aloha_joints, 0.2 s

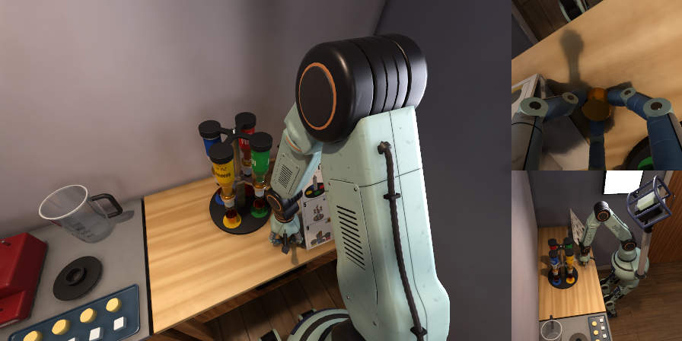R joints 2 25 136 -22 15 -14, 302 -41 21, -6 -10 -99, 83 54 -10, 29, tips 0 -22 147, 19 11 146, -19 12 147. Torso joints 282. Base. Camera 46 179 712, 63 -26 -73, -39 -92 0
[0.043, 0.442, 2.371, -0.385, 0.270, -0.248, 0.20, 0.000, -0.022, 0.147, 0.019, 0.011, 0.146, -0.019, 0.012, 0.147, 0.282, 0.000, 0.000, 0.000]

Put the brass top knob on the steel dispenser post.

[0.043, 0.411, 2.376, -0.353, 0.294, -0.282, 0.10, 0.000, -0.012, 0.143, 0.008, 0.004, 0.141, -0.006, 0.004, 0.141, 0.282, 0.000, 0.000, 0.000]
